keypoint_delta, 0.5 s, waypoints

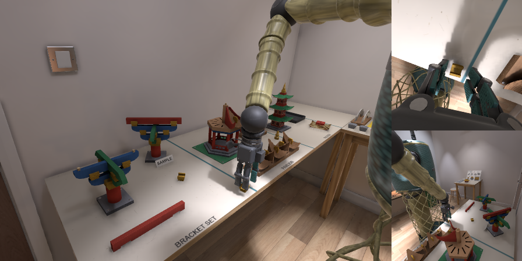R 193 454 643, 0 100 1, 66 -1 76, 47. Camera 502, 1 38 92, 100 -3 0

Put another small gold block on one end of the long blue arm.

R500523501500499499501500498
